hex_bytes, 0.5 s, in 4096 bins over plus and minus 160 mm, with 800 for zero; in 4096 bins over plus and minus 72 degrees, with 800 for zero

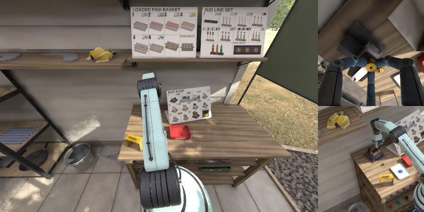R -58 594 788, -1 100 0, 41 0 -91, 22, tips 0 -18 133, 17 9 132, -17 10 133. Base. Head -90 38. Camera 718, 0 61 79, 100 0 0

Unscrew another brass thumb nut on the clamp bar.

7FD8038018017FF82EF7B8008327D57A97D37CB8467D47C0800800800800800
